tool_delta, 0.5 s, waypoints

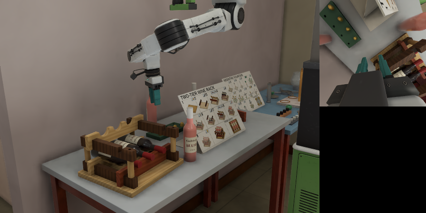R -30 390 1456, 7 100 3, 40 -1 -92, 35. Base. Camera 619, -1 27 96, 100 3 0

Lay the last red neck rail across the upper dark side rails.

R681417513495508549500 B500500500
